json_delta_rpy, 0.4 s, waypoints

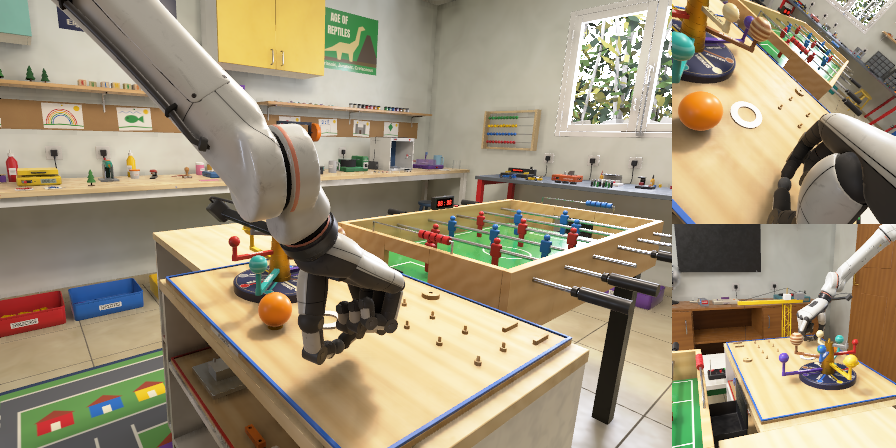R 588 -268 811, 1 0 -100, 97 25 1, 4, tips 24 47 154, 25 84 156, 9 62 97, -14 57 86, -30 57 77. Base. Camera 292 -677 1101, 56 80 -21, 82 -57 2

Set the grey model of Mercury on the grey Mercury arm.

{"arm": {"position": {"x": 6.3, "y": 70.6, "z": 58.5}, "rotation": {"roll": 0.4, "pitch": 0.2, "yaw": 3.0}, "grip": 0.00, "thumb": {"thumb_x": 0.9, "thumb_y": 5.0, "thumb_z": -2.1}, "index": {"index_x": 1.0, "index_y": -3.9, "index_z": -1.2}, "middle": {"middle_x": 0.0, "middle_y": 1.1, "middle_z": -6.8}, "ring": {"ring_x": -1.0, "ring_y": 1.5, "ring_z": -5.2}, "little": {"little_x": -0.6, "little_y": 1.8, "little_z": -5.0}}, "base": {"forward": 0.1, "left": -0.1, "turn_left": 0.0}}
